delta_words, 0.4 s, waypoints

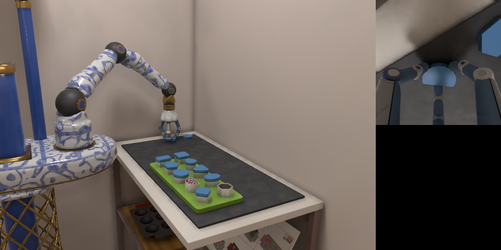R -95 513 1615, 0 100 0, 84 0 -54, 43, tips 0 -28 146, 26 14 146, -25 15 146. Base. Camera 542, 0 27 96, 100 0 0

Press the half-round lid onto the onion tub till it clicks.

R right 13 up 72 near 72 ccw 15 close 15t500515494i478490491m521488490 B500500500
